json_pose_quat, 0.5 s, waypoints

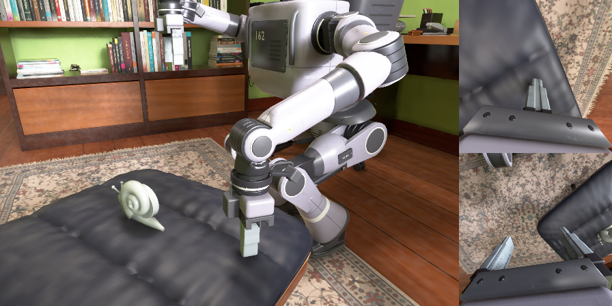R 450 -38 728, 0 0 -100, 0 100 0, 94. L 474 515 435, 1 1 -100, 13 99 1, 0. Camera 701 935 806, -38 -85 -36, -91 41 0
{"right": {"position": [0.450, -0.038, 0.728], "rotation": [0.000, 0.000, 1.000, 0.000], "gripper": 0.094}, "left": {"position": [0.474, 0.515, 0.435], "rotation": [0.006, 0.067, 0.998, 0.003], "gripper": 0.000}}

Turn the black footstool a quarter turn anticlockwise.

{"left": {"position": [0.473, 0.514, 0.417]}}
